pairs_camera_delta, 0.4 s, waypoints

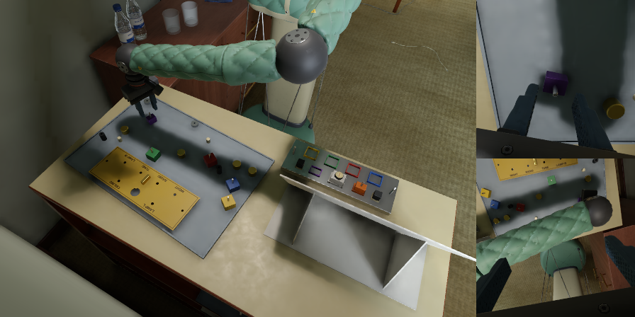R -225 -375 624, -1 57 82, -85 -43 30, 110. L -312 -169 1059, -1 58 82, -73 55 -40, 41. Camera 1660, 1 -58 -82

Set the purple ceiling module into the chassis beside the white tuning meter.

R: position x=+0 y=+0 z=+0 | L: position x=+0 y=+23 z=+31
